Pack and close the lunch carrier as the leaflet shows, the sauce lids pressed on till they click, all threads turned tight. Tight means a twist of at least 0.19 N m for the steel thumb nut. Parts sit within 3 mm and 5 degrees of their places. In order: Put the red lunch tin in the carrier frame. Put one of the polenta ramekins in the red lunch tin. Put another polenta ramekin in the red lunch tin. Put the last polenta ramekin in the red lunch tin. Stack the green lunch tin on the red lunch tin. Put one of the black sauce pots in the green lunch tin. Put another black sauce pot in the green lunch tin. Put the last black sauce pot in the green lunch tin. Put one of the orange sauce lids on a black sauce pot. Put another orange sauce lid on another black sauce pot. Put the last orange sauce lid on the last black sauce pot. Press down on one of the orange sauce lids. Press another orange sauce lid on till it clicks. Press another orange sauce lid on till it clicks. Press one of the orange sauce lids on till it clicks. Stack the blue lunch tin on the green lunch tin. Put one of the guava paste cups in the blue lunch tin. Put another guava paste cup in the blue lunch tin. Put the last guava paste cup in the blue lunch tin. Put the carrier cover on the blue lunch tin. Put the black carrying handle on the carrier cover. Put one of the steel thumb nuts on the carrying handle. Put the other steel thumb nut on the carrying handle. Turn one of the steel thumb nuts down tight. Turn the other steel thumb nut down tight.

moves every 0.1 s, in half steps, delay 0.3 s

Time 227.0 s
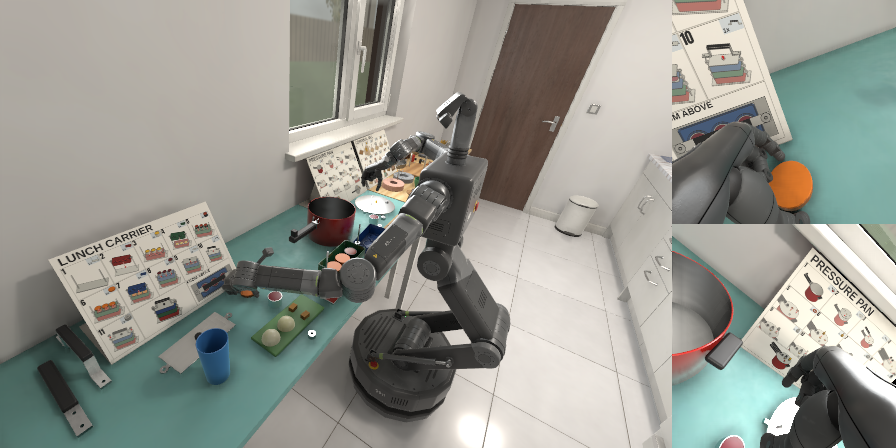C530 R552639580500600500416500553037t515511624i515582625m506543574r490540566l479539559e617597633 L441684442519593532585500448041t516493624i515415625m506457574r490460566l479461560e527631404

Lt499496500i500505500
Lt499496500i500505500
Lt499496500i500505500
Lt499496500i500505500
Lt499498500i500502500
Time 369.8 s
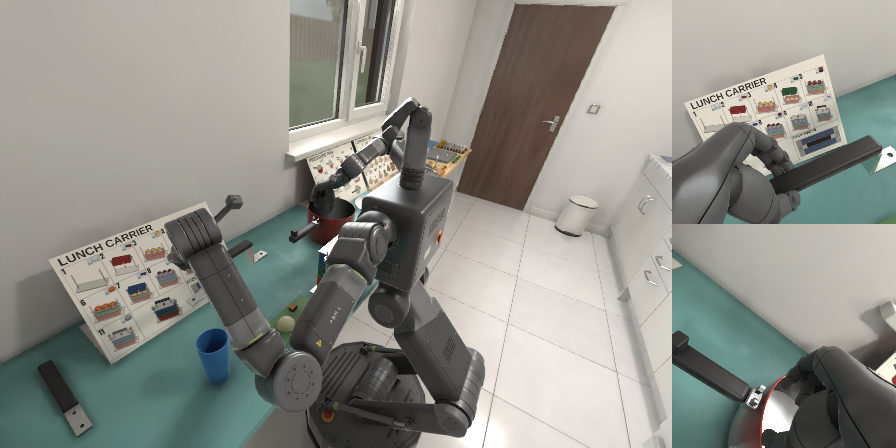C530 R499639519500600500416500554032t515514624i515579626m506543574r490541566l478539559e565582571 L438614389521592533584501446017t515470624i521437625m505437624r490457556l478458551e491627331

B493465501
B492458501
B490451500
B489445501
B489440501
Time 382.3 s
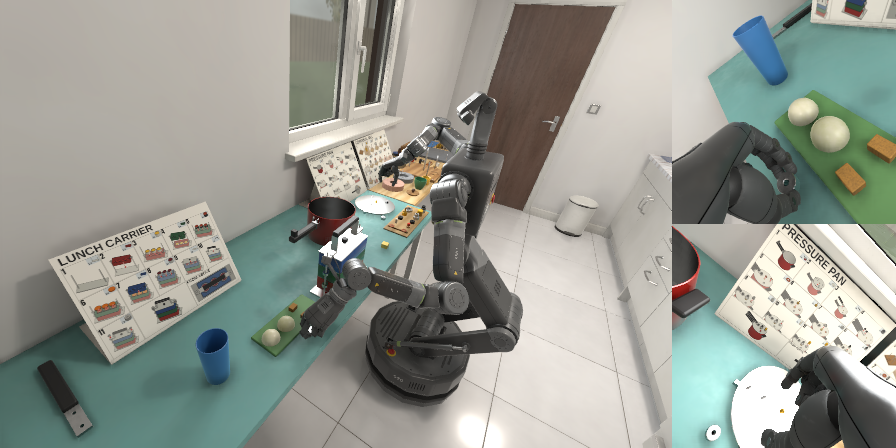C530 R574639597500600500415500553032t515514624i515579626m506543574r490541566l478539559e638582650 L499677402488599513574500568016t515470624i524440626m506437625r490460560l479461555e598654419

L503404535500518500500t502487496m500505497
L507406547499520498500t502485495i498509497m499506497r499499498l500499499
L509412560499522498500t502483495m499507498l500499499
L511422572500522500500t503482495i497510497r499499499
L512430581502522499500r500498499l500499499
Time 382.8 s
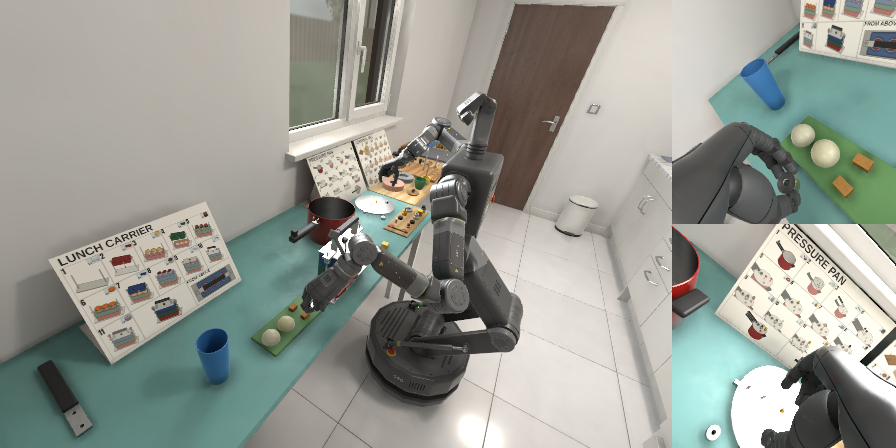C530 R574639597500600500415500553032t515514624i515579626m506543574r490541566l478539559e638582650 L500654409490599514582500557017t515470624i525440626m506437624r490459557l479459552e593647413

L513438585502520499500m500507497
L512446588500518500500e468472491
L514456587500516500500e470474493
L514466579502514499500e476466488
L510482564502510499500e488466484
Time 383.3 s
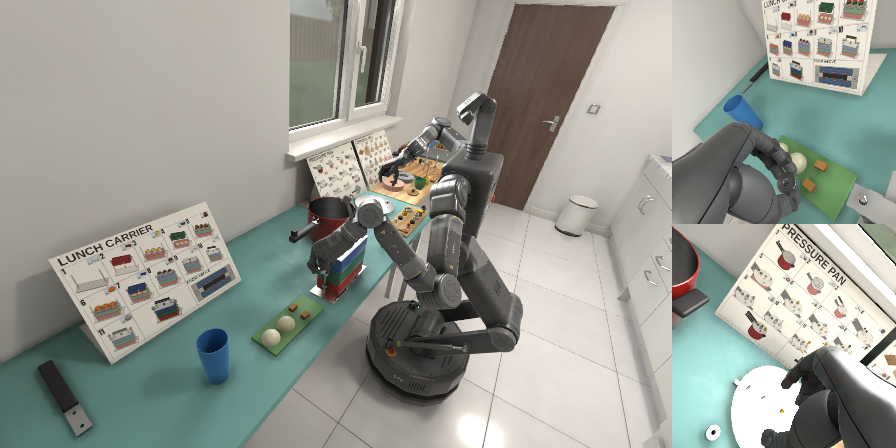C530 R574639597500600500415500553032t515514624i515579626m506543574r490541566l478539559e638582650 L503636430493599515592501540016t515470624i524440626m506437625r490457556l478458551e584640410

L506498545502508499500e497478490
L503504525t501486496i499510497m500505498
Lt501488496i499509497m500504498
hold
hold
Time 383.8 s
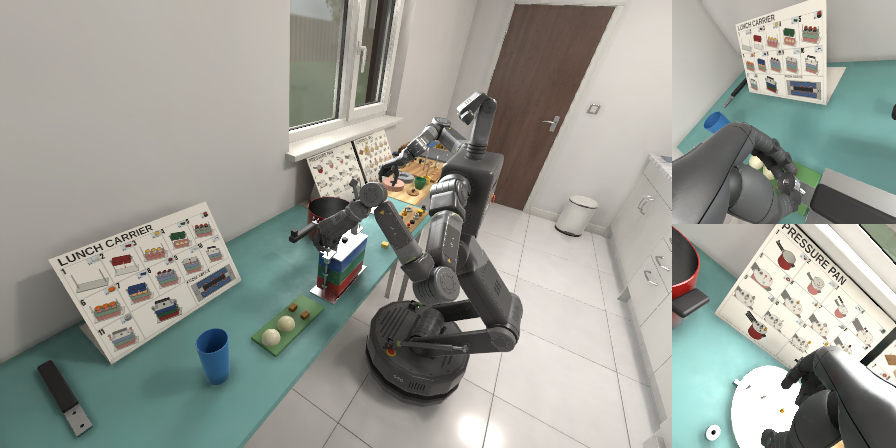C530 R574639597500600500415500553032t515514624i515579626m506543574r490541566l478539559e638582650 L506633444495599516595500532016t515470624i524440626m506437625r490457556l478458551e581634408

L502504503t501488497
L504510505
L502514503
L501512502
L501512502
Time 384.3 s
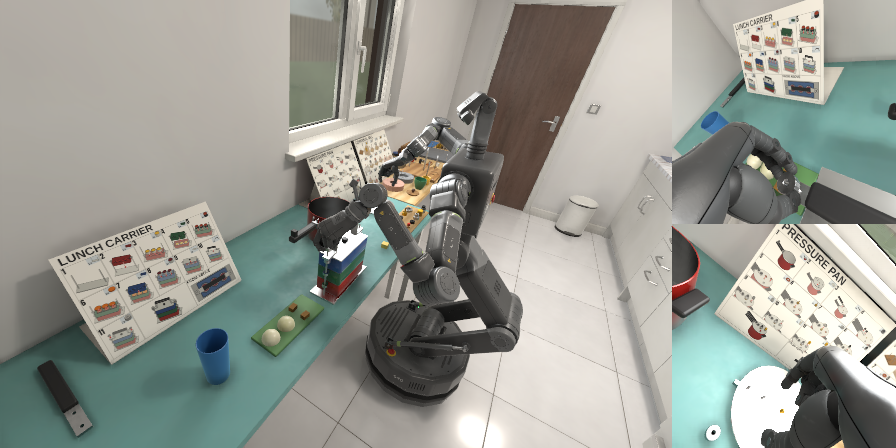C530 R574639597500600500415500553032t515514624i515579626m506543574r490541566l478539559e638582650 L506634444495598517595499532017t515471624i524440626m506437624r490457556l478458551e581634408

L500514503
L500514503
L501510502
hold
Lt502487496
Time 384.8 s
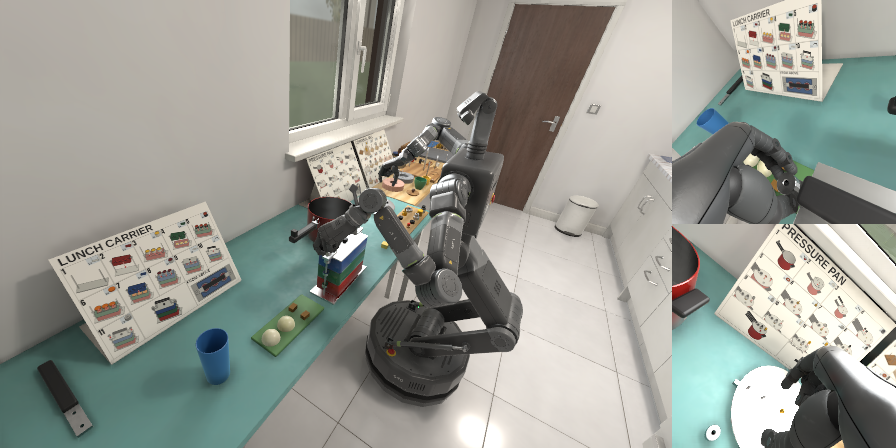C530 R574639597500600500415500553032t515514624i515579626m506543574r490541566l478539559e638582650 L506638444495598517595499532017t514471624i524441626m506437624r490457556l478458551e584637409

Lt502485496i498509497m500506498
Lt503483495i498510497
hold
Rt500498501i500504501m499500505
Rt500490501i503513501m499505523
Rt500480500i505518500m498528544
Rt500477498i508522498m500552544
Rt500482497m498552528
Rt500491498m503539508
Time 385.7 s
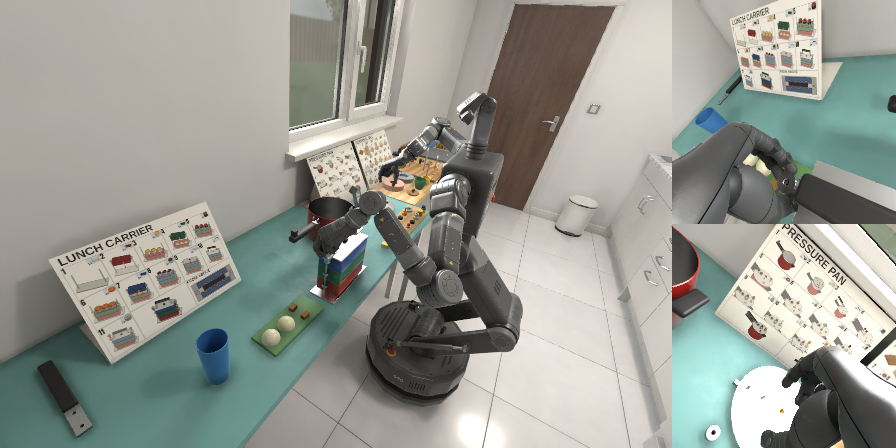C530 R574639597500600500415500553037t515511625i516583627m506543581r490541566l478539559e638582650 L506639444495598517595500532016t515470624i524440626m506437625r490457556l478458551e585637409

Rm502519500
Rm502509500
hold
R501500502500498500500t500508501i500497501m500495500 Lt502489497i498508497m500505498
R502498496500492500500t500513501i500491501m500488500 Lt500497499i499502499m500501499
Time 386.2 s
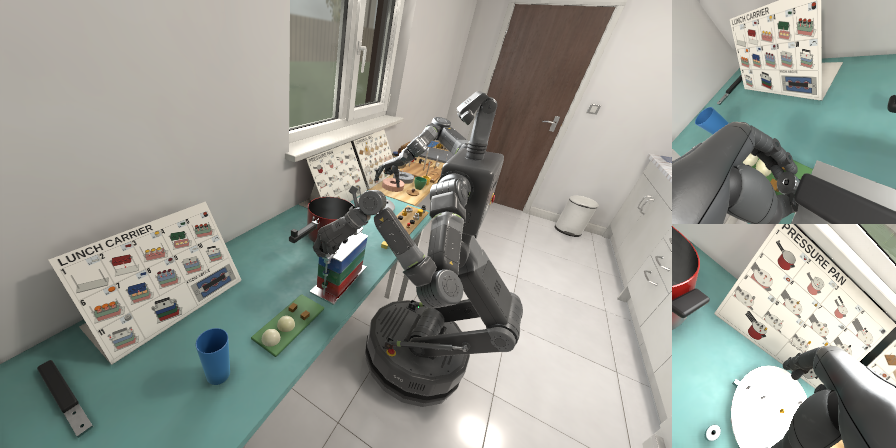C530 R574639597500600500415500553096t515488623i524605624m506605625r490541566l478539559e638582650 L506639444495598517595500532016t515470624i524440626m506437625r490457556l478458551e585637409

R504502492502484499500t500515501i500488501m500488500 Lt500501500i500499500m500499500
R506516488503474498500t500513500i500489500m500488500 Lt500501500i500499500m500498500
R505532486503466498500t500513500i500490499m500488500 Lt500502500i500498500m500498500
R505538486504464499500t500514500i500489500m500488500 Lt500502500i500498500m500497500
R504538489504464499500t500515500i500488500m500488500 L500496503t500506500i500492499m500494500r500501502l500501501
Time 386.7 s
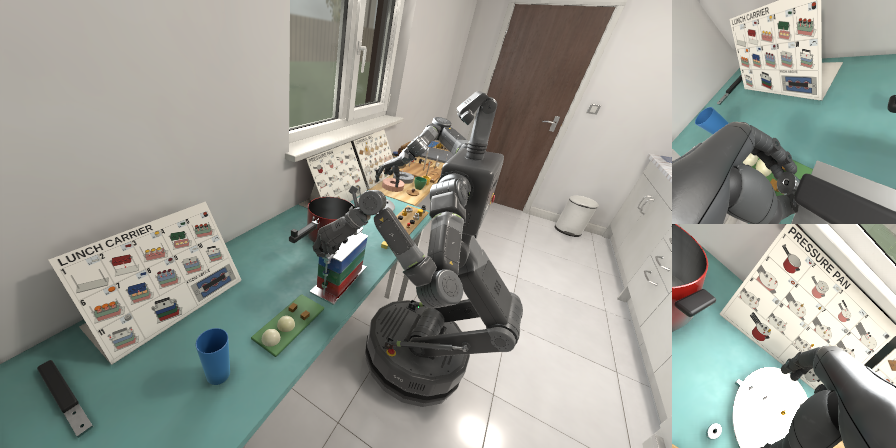C530 R574639596500600501412500548082t515500624i523597626m506596625r490541566l478539559e639582650 L506639444495598517595500532019t515471624i524439626m506436624r490457556l478458551e585637409

R506534491504464499500t500510500i500487500m500488500 L500484503t500504500i499490499r500502504l500502504
R504532492504464499500t500502500i500489500m500493500 L500472503i499493500m500497501l501503504
R504530492503464500500t500501500i500495500m500495500 L500460503498502501500r500501506l501502505
R502530493503464500500t500499500i501500500m500499500 L502454503498504501500i500501500
R504530495506464501500t500505499i500499499m500497499r500500499l501500499 L506446501497506500500r500500504e477472492
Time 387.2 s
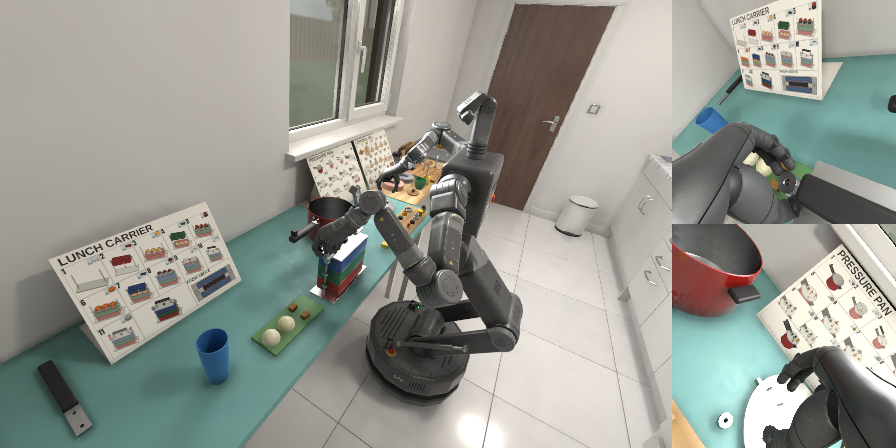C530 R575649592501600506401500514042t515520624i523577625m506577625r490541566l478539559e642589652 L506637444495598517595500532032t514477624i524430625m506430625r490459558l478460553e583636408

R504532495506464501500t500501500i500498500m500498500r500499500l501500500 L513444498497508500500l500500502e485460486
R504532495504466502500t500503500m500498500 L530444490496512498500r500500502e501462482
R505532496503466500500t500507499i500495500m500496499r500500498l500500499e511506502 L543446491496516498500r500500502l500500502e504476489
R503532498504464502500t500502500i500499500m500499500r500500501l500500501 L535458514494520499500e492480496
R502532499504462502500t500498500i500501500m500501500 L512472541492522499500
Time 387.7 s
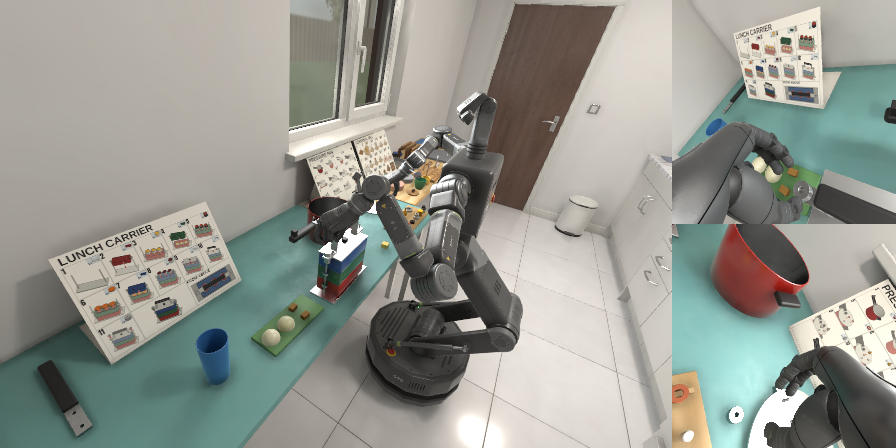C530 R576657590498599510401500484036t515522624i524573625m506573625r490541565l479539559e646593653 L507626444495599515596500528032t514477624i524430625m506430625r490459564l479461557e579630407

R502538499504464502500m500502501l500500501 L477482567490524497500
R500536500502466503500 L445482580492526499500
R502538499502468503500 L432496583492526499500
R503536500502470503500 L432514580493524500500
R503532500503476500500 L442542570494524502500
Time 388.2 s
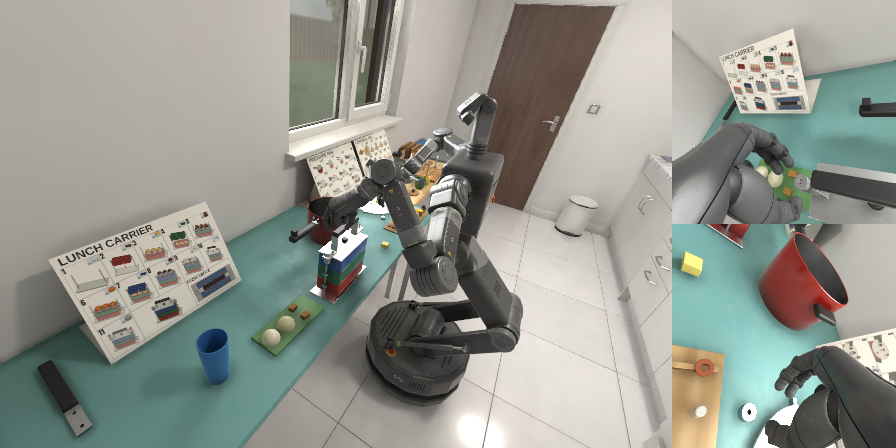C530 R576667589493599513413500450035t515522624i524572625m506572625r490540566l479539560e648595654 L510616452499600509600500508032t514477624i524430625m506430625r490459566l478461559e571618405

R503524500501484502500 L456566555494522502500
R501512502501492502500 L472580536494518502500
L484580522497516502500e514504492
L494568509498512501500
L500550503498506501500
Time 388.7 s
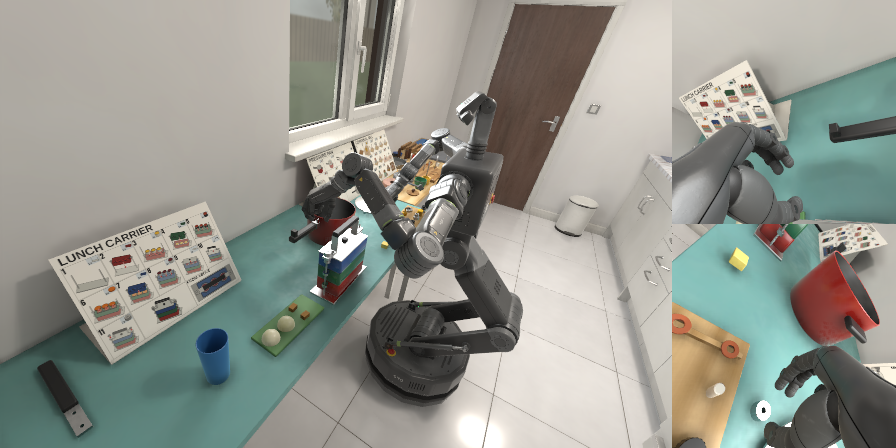C530 R576675588488598513426500433036t515521624i524572625m506572625r490540566l479539560e647597654 L496623468501600502599499488032t514477624i524430625m506430625r490459566l478461559e563608407

L501526502500502503500
hold
hold
hold
hold
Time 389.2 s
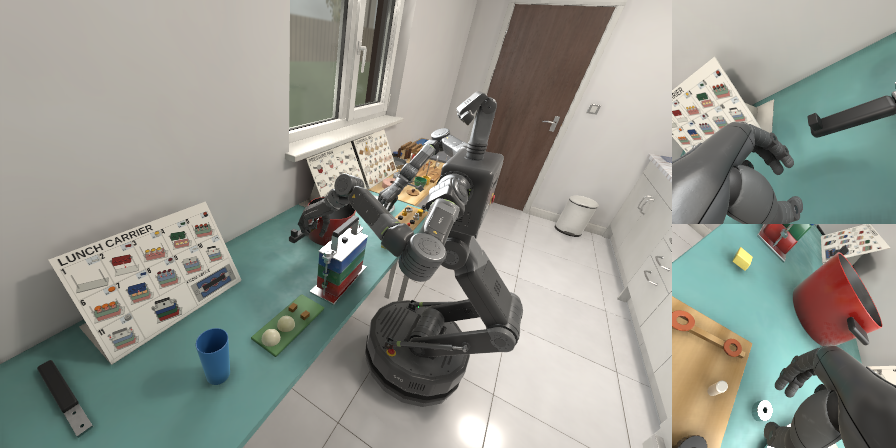C530 R576675588488598513426500432036t515521624i524572625m506572625r490540566l479539560e647597654 L494639471500600500598500479032t514477624i524430625m506430625r490459566l478461559e566610406

R500500500
hold
R500500500
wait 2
R501502502
R500514503499498498500
R498528504
R498534504
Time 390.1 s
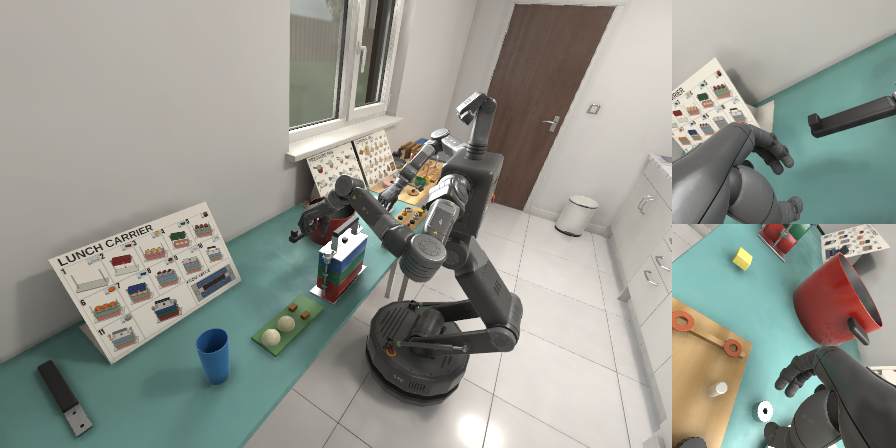C530 R576675588488598513426500432036t515521624i524572625m506572625r490540566l479539560e646597654 L494639470500600500598500479032t514477624i524430625m506430625r490459566l478461559e566610406

R501530502
R502524503
R501518502
R501510502
hold
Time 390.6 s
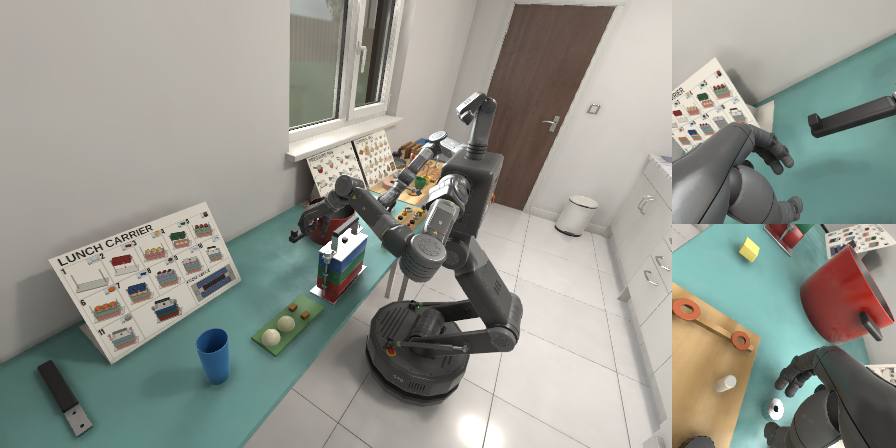C530 R576682588489599512427500432036t515521624i524572625m506572625r490540566l479539560e645602653 L494639470500600500598500479032t514477624i524430625m506430625r490459566l478461559e566610406

hold
Rt500505501i501497501m500495500
hold
Rt500505500i500496500m500495500 L500498503
Rt500506500i500495500m500495500
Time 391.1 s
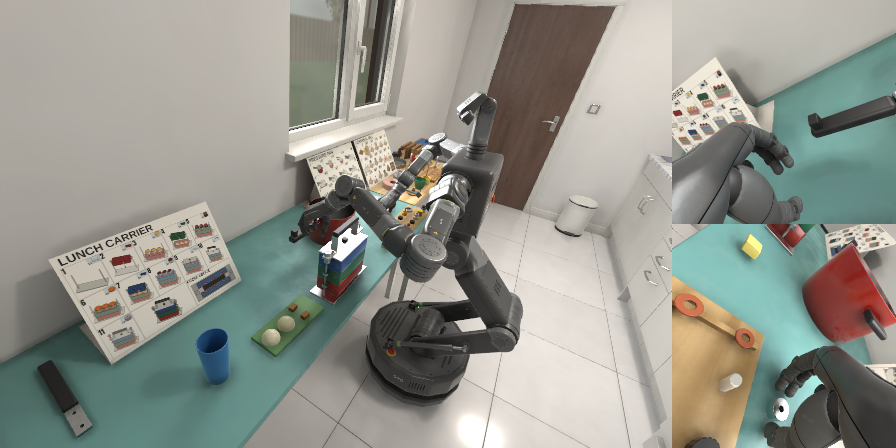C530 R576683588488599512427499431034t515522624i523571625m506572625r490540566l479539560e645603653 L494639470500600500598501479032t514477624i524430625m506430625r490459566l478461559e566610406

Rt500506500i500494500m500495500
Rt500505500m500495500
Rt500501500i500493500m500497500
Rt500500499i500492499m500500499
Ri500492499m500500499
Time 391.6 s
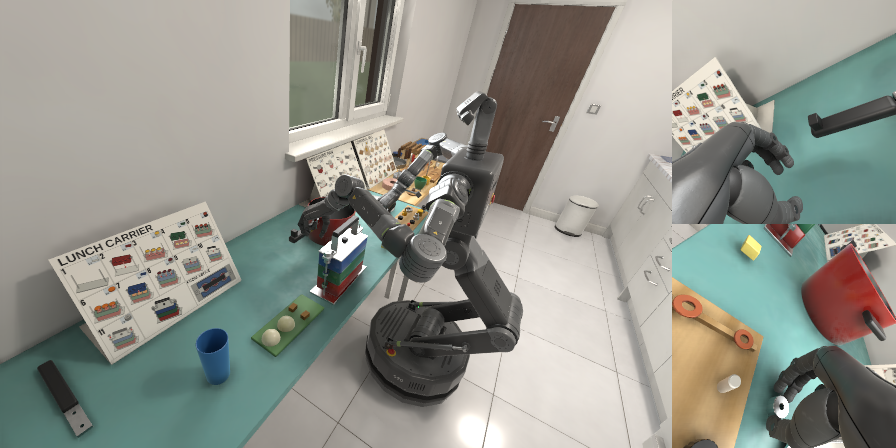C530 R575683588487599512427499431022t515529625i523568626m506564626r490540566l479539560e645603653 L494639470500600500598500479032t514477624i524430625m506430625r490459566l478461559e566610406

Ri500492499
Ri500493500
hold
Rt500505499i500497498m500498499r500500499
Rt501512497i499494497m500495498r500500497l500500498
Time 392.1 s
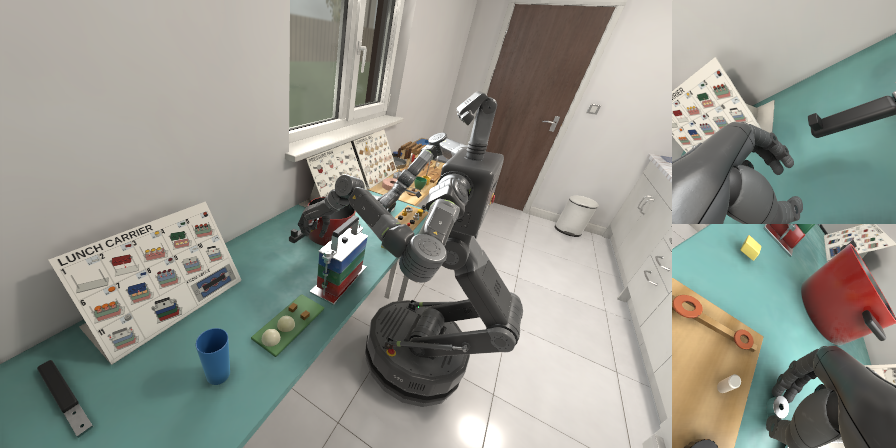C530 R575683588488599512427499431021t515528624i524563626m506565625r490540566l479539560e645603653 L494639470500600500598501479032t514477624i524430625m506430625r490459566l478461559e566610406

Rt502518495i499492496m500493497l501500497
Ri498490497m500493497r500500497
R504500505r500500497l501501497
R502486503m499493497
R500468500500500500500r500500497l500500498e497472500
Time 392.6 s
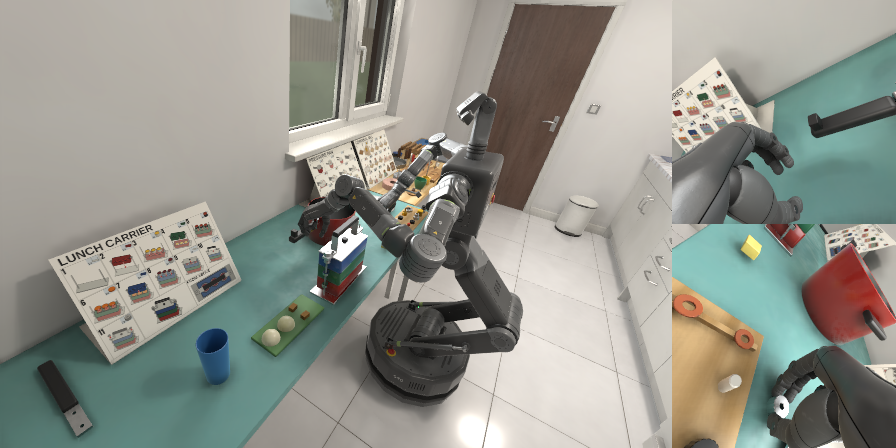C530 R576683588488599512427499432017t515531624i524562625m506563625r491540563l479539557e645603653 L494639470499600500598501479032t514477624i524430625m506430625r490459566l478461559e566610406

R498452494500504500500t501510497i499493498m500495499r499500497l500500498
R498442487500512500500m500496499l500500498
R496432481500518500500r500501497l500501498
R494420475500524500500t501512497m500495498r500501498l500501498
R492410466500532500500t501514496i499492498m500494498r500501498
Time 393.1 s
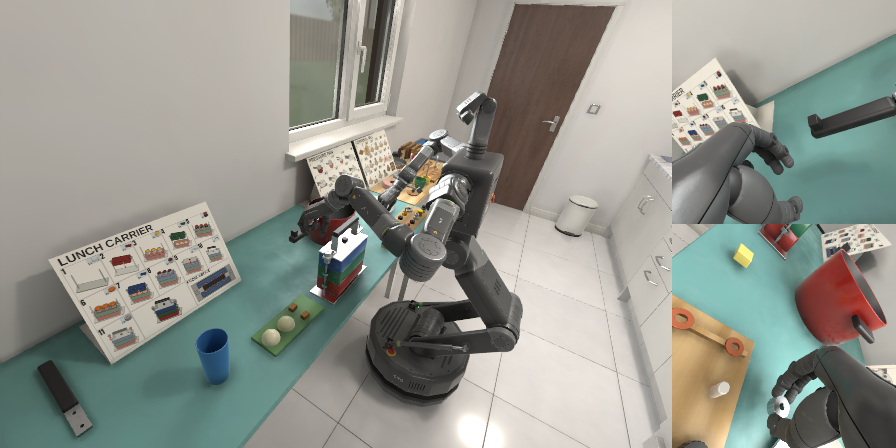C530 R576676587489599512425500433017t515530624i524561626m506563625r490540560l479540554e645598653 L493639471500600500598500479032t514477624i524430625m506430625r490459566l478461559e566610406

R491408464500534500500t501515495i498491497r500501499l500501498e451452484
R491412464500530500500t501516495m500493497e447448479
R493426470500522500500r500501499e457450479
R496442478500516500500r499501499
R498464487500510500500
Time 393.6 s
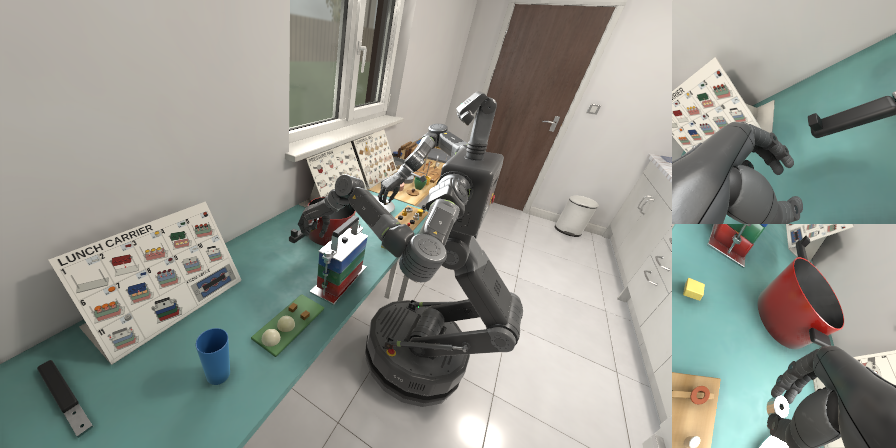C530 R574655579492599515411500454017t515530624i524561626m506563625r490541557l478541551e639590651 L494639470500600500598500479032t514477624i524430625m506430625r490459566l478461559e566610406

R499484496
R501496502
hold
hold
B500503500
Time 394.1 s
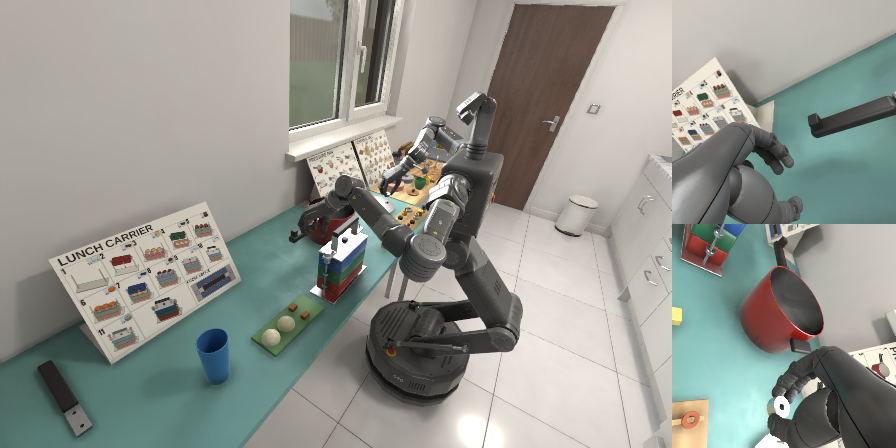C530 R573644575494599516407500464017t515530624i523561626m506563625r490542556l478542551e631581647 L493639470500600500598500479032t514477624i524430625m506430625r490459566l478461559e566610406

B500510500
B499519499
B498529499
B497539499
Rt502513496i499492497m500494498r500501500 B497547499
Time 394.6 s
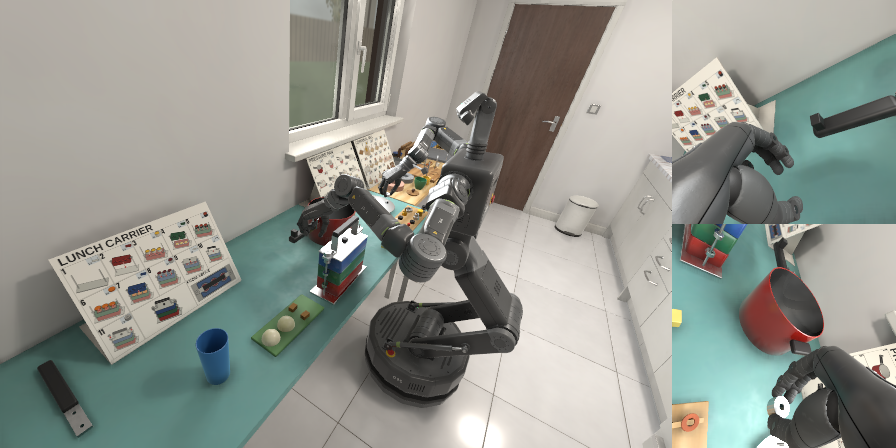C530 R571644572493599515407499464017t515530624i523561626m506563625r490542556l478542551e629581644 L492638468499600500598501479032t514477624i524430625m506430625r490459566l478461559e564610402

Rt502511497i499494498m500496498 B497552499
B497556499
B497558498
B497558498
B497556499
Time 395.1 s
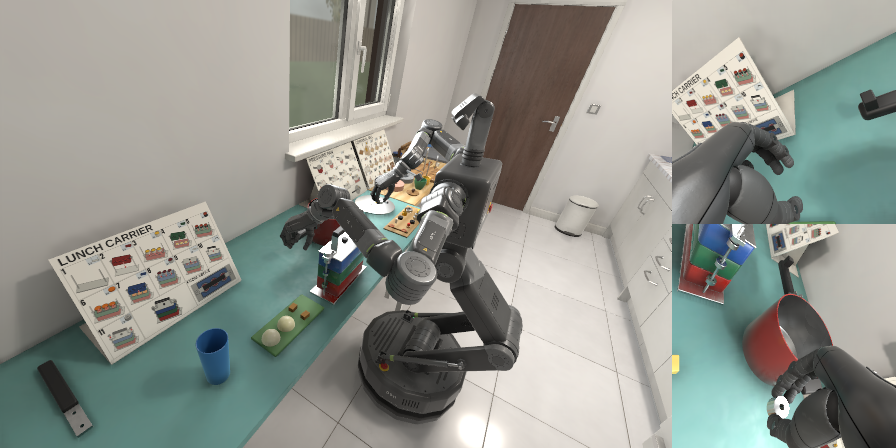C530 R558644549494599516407500464017t515530624i524561625m506563624r490543556l478542551e617581621 L479639445500600500598500479032t514477624i524430625m506430625r490459566l478461559e551610380

B497554499
B497548499
B497541499
B498533499
B499524499
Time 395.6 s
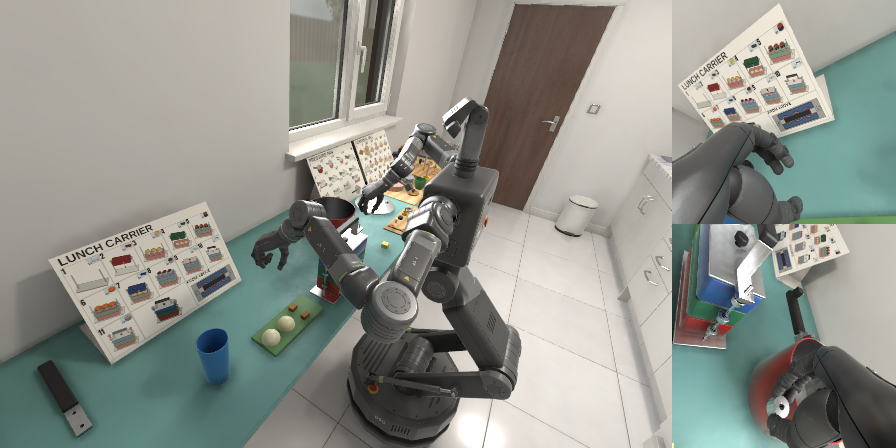C530 R544644523494599516406500465017t515530624i524561625m506563624r490543556l478542551e604582595 L463639419500600500598500478032t514477624i524430625m506430625r490459566l478461559e535610354

B499514499
hold
hold
R500492493500506500500 B500500500
R495484479500516500500
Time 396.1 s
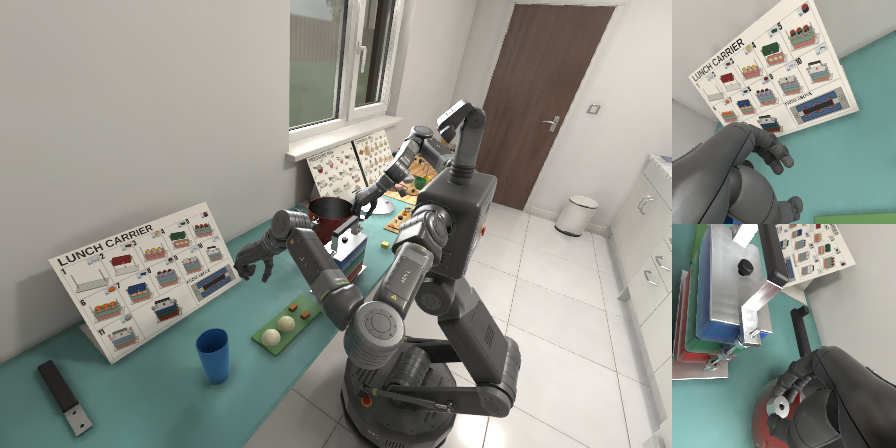C530 R538644513494599516406500465017t515530624i524561625m506563624r490543556l478542551e599582586 L458639410500600500598500478032t514477624i524430625m506430625r490459566l478461559e529610345

R491476464500524500500
R492474462500530500500
R495474466500534500500
R496476471500534500500
R495478474500534500500
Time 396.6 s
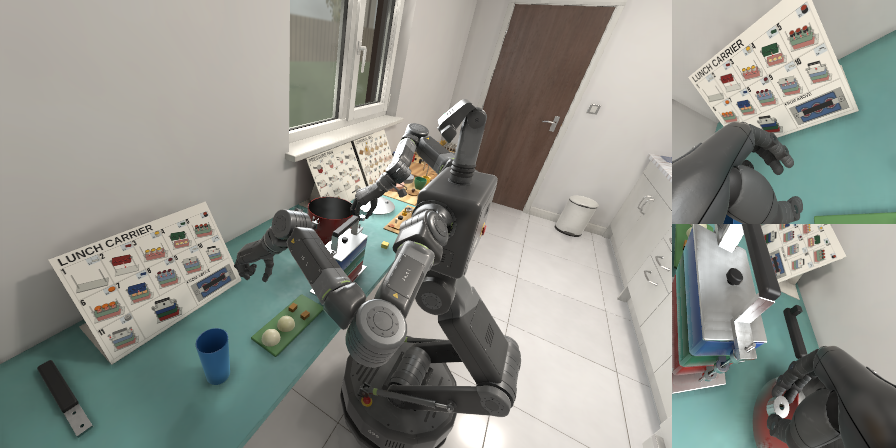C530 R537640507496599517402500480017t515530624i524561625m506563624r490543556l478542551e588577579 L458639410500600500598500478032t514477624i524430625m506430625r490459566l478461559e529610344

R494478472500534500500
R493480468500536500500
R494480465500534500500
R493482468500532500500
R495484469500528500500
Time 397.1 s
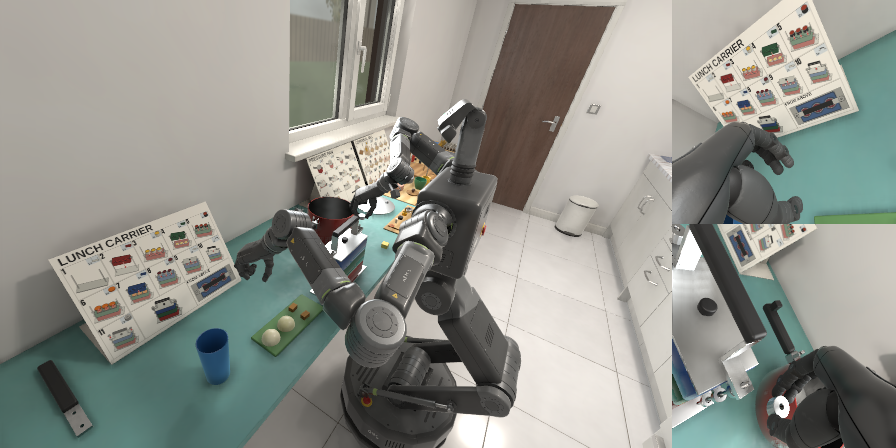C530 R536634499502599517401500512017t515530624i524561625m506563624r490543556l478542551e573570565 L458639410500600500598500478032t514477624i524430625m506430625r490459566l478461559e529610344

R495494474500522500500
R497502480500516500500
R500504490500510500500
hold
hold
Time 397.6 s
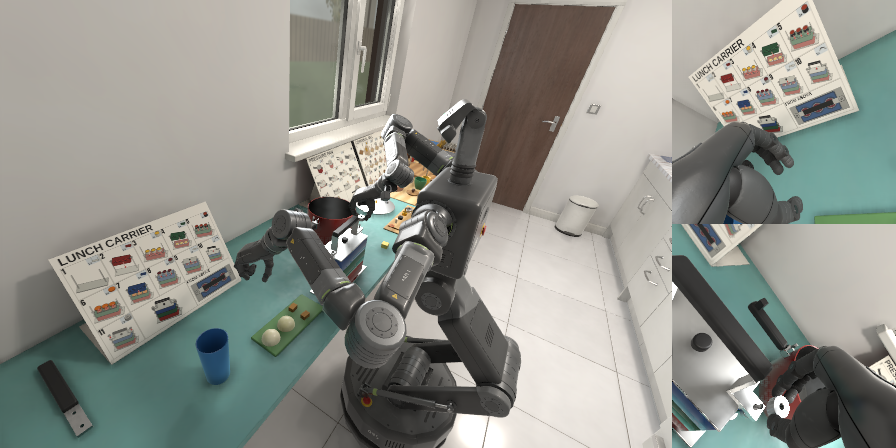C530 R535632491506599516406500535017t515530624i524561625m506563624r490543556l478542551e564567552 L458639410500600500598500478032t514477624i524430625m506430625r490459566l478461559e529610344

hold
hold
R497500500
R496504498
R498508497
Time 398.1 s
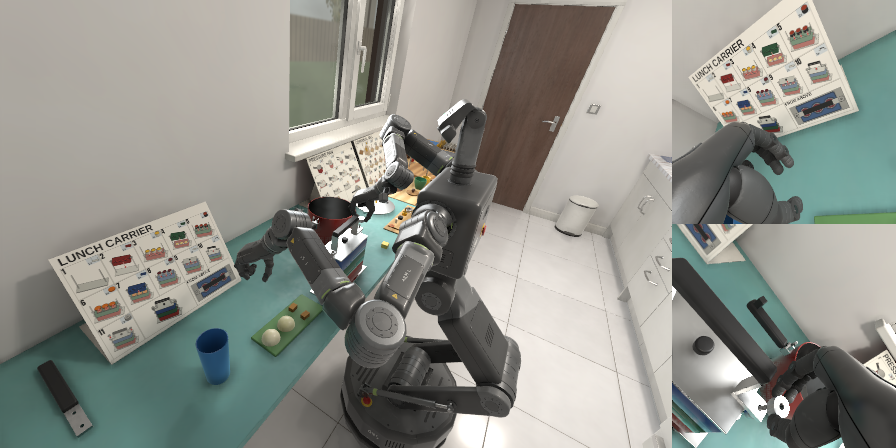C530 R535632491506599516407500536017t515530624i524561625m506563624r490543556l478542551e563567551 L458639410500600500598500478032t514477624i524430625m506430625r490459566l478461559e529610344

R500510500
R501512502
R501512502
R501514502
R501514502
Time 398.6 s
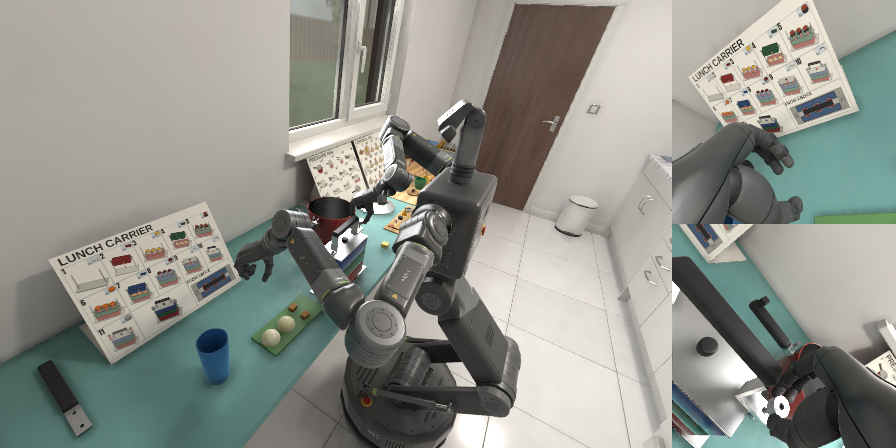C530 R534634490506599516407500537017t515530624i524561625m506563624r490543556l478542551e562567550 L458639410500600500598500478032t514477624i524430625m506430625r490459566l478461559e529610344

R501514502
R501510502
hold
hold
Rt501513496i499493498
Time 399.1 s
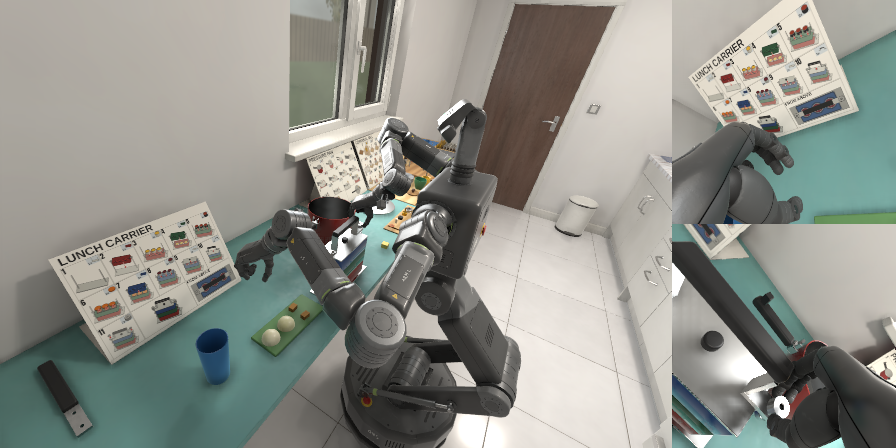C530 R534639490506598516407500536017t515530624i524561625m506563624r490543556l478542551e561570550 L458639410500600500598500478032t514477624i524430625m506430625r490459566l478461559e529610344

R500500500t501511497i499494498m500496499
Rt501509498i499495499
Rt501503500i500498500m500499500
Rt500499500i500501500m500501500
Ri500502500m500502500
Rt500499500i500503500m500502500
Rt501498500i500503500m500502500
R502496503t501495500i500507500m500505500r500499501l500499501
R502488503m500505500r500498504
R501480504t500497500i500505500r500499504l500499504
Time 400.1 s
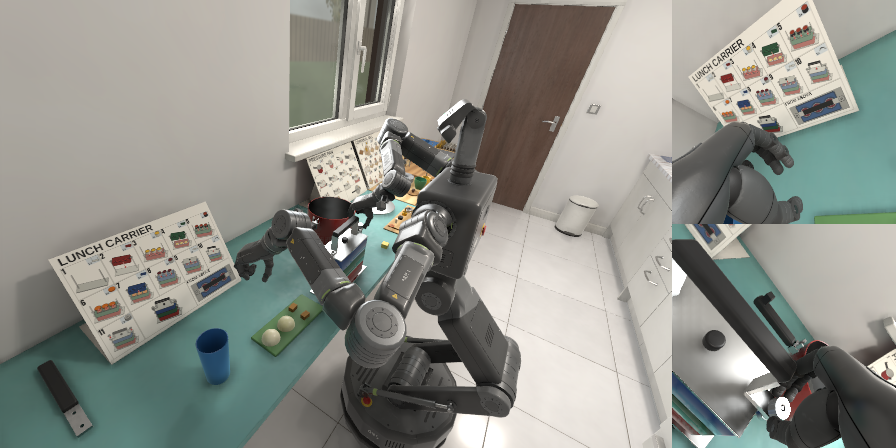C530 R534639490506599516407500536022t515527624i524563626m506565625r490543556l478542551e561570550 L458639410500600500598500478032t514477624i524430625m506430625r490459566l478461559e529610344

R500472503r500499507l501499503
R500466503498500501500l501499506
R498460504494498502500r500499505
R492454506491496504500m500500501r500500502l500499504
R484450509489494506500r500500502l500500502
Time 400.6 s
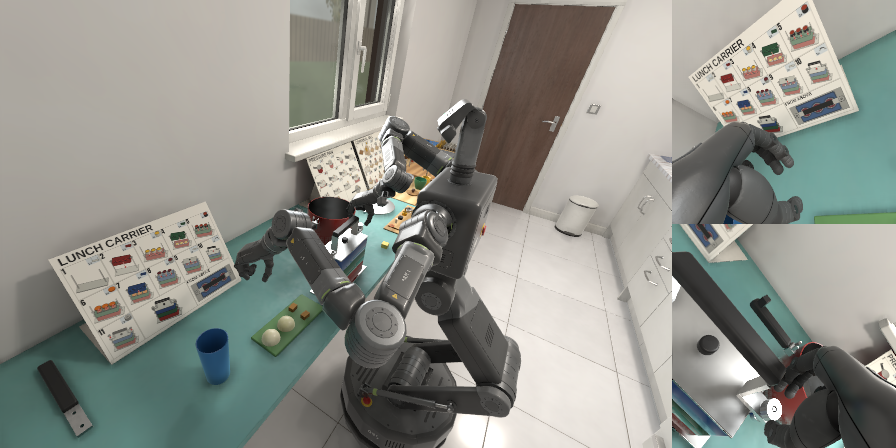C530 R534634490506599516407500536032t515523624i524570626m506571625r490541563l478540555e563567551 L458639410500600500598500478032t514477624i524430625m506430625r490459566l478461559e529610344

R479448513489492506500r500500501
R481456511491494504500
R482464509492496503500
R489480506
hold
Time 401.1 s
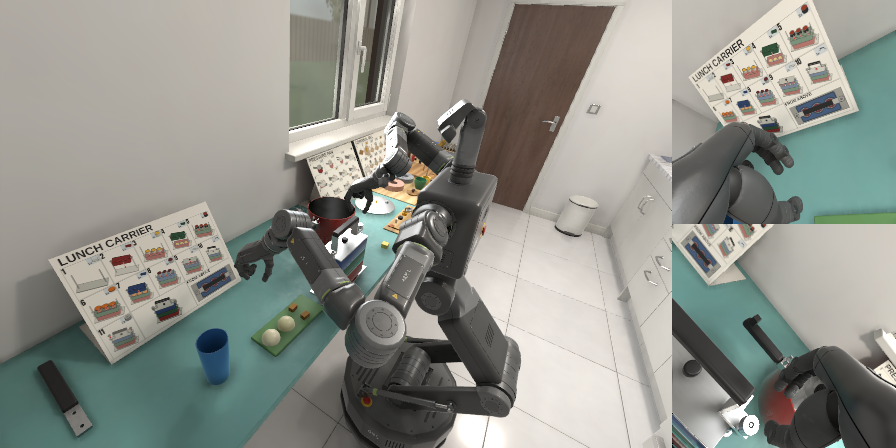C530 R529621492501600507405499532033t515523624i524570626m506571626r490540566l478539559e569565558 L458639410500600500598500478032t514477624i524430625m506430625r490459566l478461559e529610344

R501498502
R503498500498500501500
B500500501
B499495508
B497485522
B494475538
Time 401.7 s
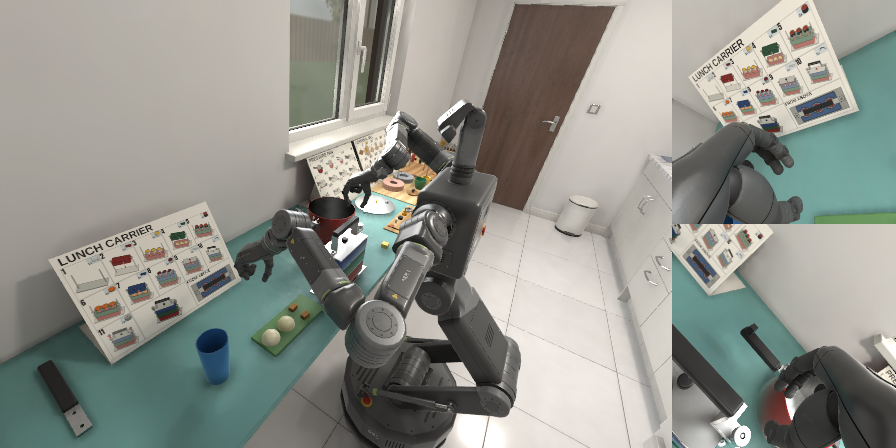C530 R528619492500600505405499531033t515523624i524570626m506571626r490540566l478539559e571565560 L458639410500600500598500478032t514477624i524430625m506430625r490459566l478461559e529610344

R509498508 B493466552
B492460561
B492455568
B491454569
B492455568
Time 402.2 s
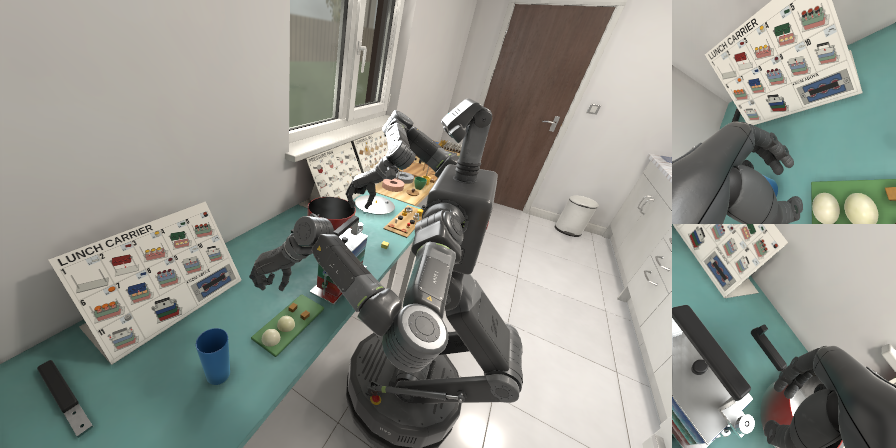C530 R534619491499600505401499516033t515523624i524570626m506571626r490540566l478539559e566565565 L477639399499600500600501493032t514477624i524430625m506430625r490459566l478461559e557609345

B493460561
B493466553
B494474540
B497483526
B499493511
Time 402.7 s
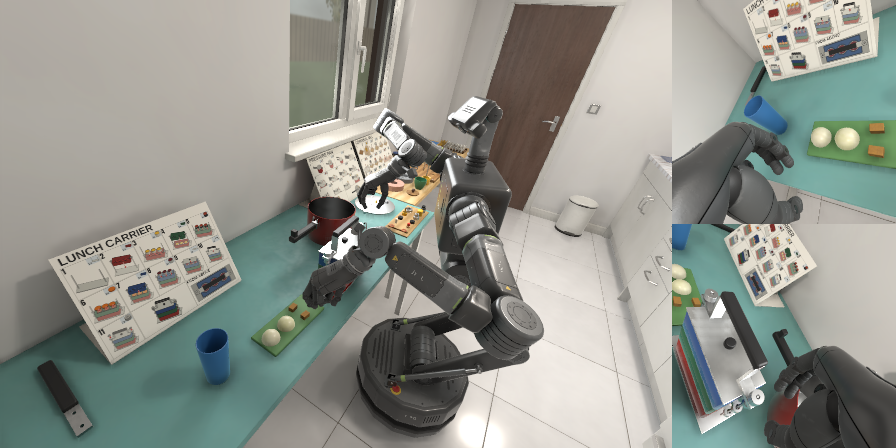C530 R544619492498600504400499492033t515523624i524570626m506571626r490540566l478539559e557565570 L511638389499600500599501517032t514477624i524430625m506430625r490459566l478461559e602610356

hold
hold
hold
hold
hold
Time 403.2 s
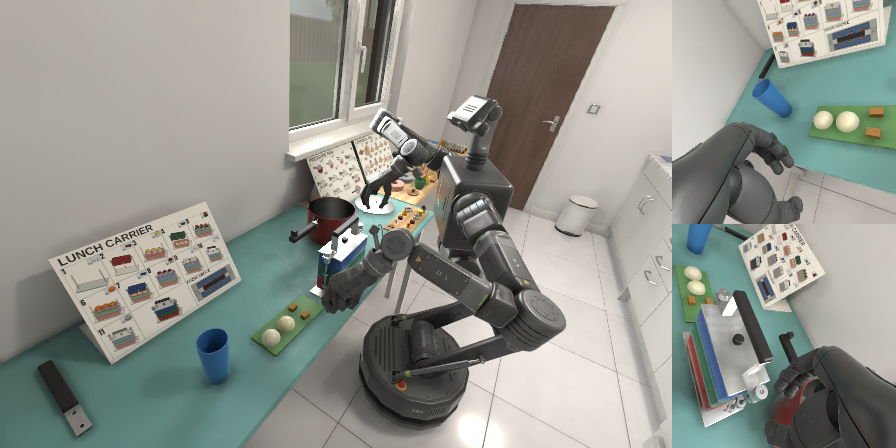C530 R545619492498600505401499487033t515523624i524570626m506571626r490540566l478539559e554565571 L517639387499600500598501522032t514477624i524430625m506430625r490459566l478461559e610610359

hold
hold
hold
hold
hold
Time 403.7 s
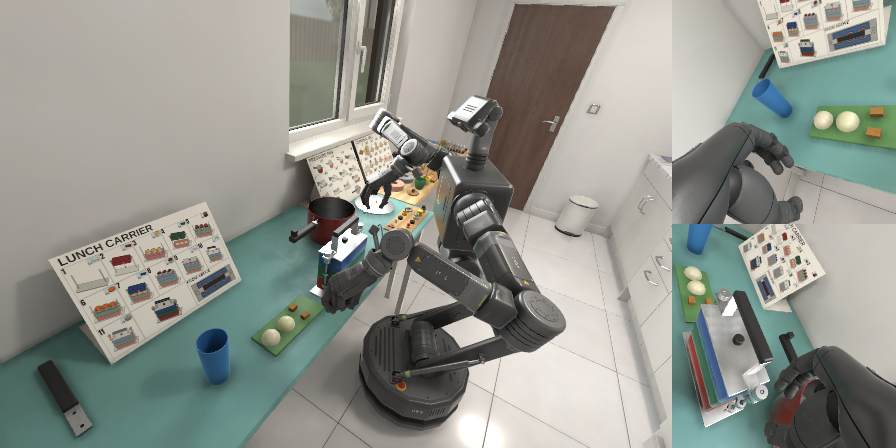C530 R545619492498600504401499487033t515523624i524570626m506571626r490540566l478539559e555565571 L517639388499600500598501522032t514477624i524430625m506430625r490459566l478461559e609610359

R492510503496498501500 L498494521500502500500
R482522503490494500500 L492490543503504500500
R474534505484492499500 L488484568504506502500
R470538503479490498500 L484482586507508502500
R470538503479488498500 L483482592507510502500
